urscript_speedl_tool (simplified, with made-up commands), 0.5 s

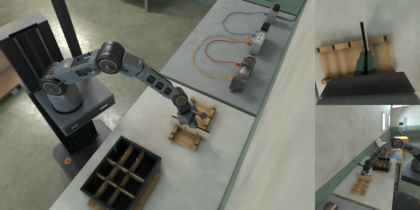R 179 995 601, 44 86 -25, -48 -1 -88, 5. Base. Camera 1933, 0 81 59, 100 0 0

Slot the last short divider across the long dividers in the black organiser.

speedl(in_tool([0.115, 0.022, -0.125, 0.02, 0.33, -0.01]), a=5)
rq_move(255)
set_base([0.000, 0.000, 0.000])
